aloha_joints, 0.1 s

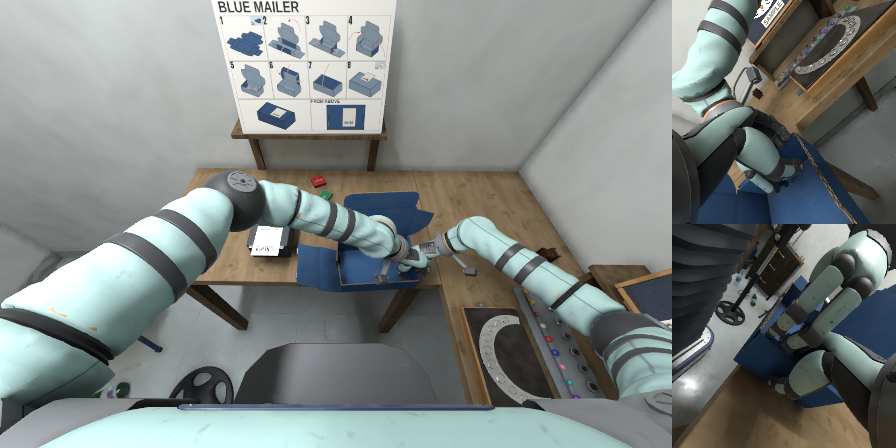R joints 23 48 -39 87 111 -69 -52, 393 -218 27, 0 7 -100, 8 99 7, 12, tips 14 27 104, 17 51 104, 3 54 104. L joints 83 3 -105 72 92 -18 3, 349 -200 75, 0 -9 -100, -4 99 -9, 29, tips 13 -18 105, 18 -61 105, 3 -59 105. Torso joints 360. Base. Head 0 52. Camera 79 0 662, 59 0 -80, 0 -100 0
[1.441, 0.055, -1.840, 1.248, 1.609, -0.307, 0.057, 0.36, 0.013, -0.018, 0.105, 0.018, -0.061, 0.105, 0.003, -0.059, 0.105, 0.401, 0.845, -0.682, 1.527, 1.931, -1.210, -0.905, 0.15, 0.014, 0.027, 0.104, 0.017, 0.051, 0.104, 0.003, 0.054, 0.104, 0.360, 0.000, 0.000, 0.000, 0.001, 0.906]

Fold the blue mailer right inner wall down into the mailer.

[1.430, 0.035, -1.848, 1.215, 1.629, -0.330, 0.041, 0.37, 0.013, -0.018, 0.105, 0.018, -0.059, 0.105, 0.003, -0.062, 0.106, 0.403, 0.844, -0.682, 1.522, 1.935, -1.212, -0.907, 0.12, 0.014, 0.030, 0.103, 0.017, 0.051, 0.104, 0.003, 0.055, 0.104, 0.359, 0.000, 0.000, 0.000, 0.001, 0.906]
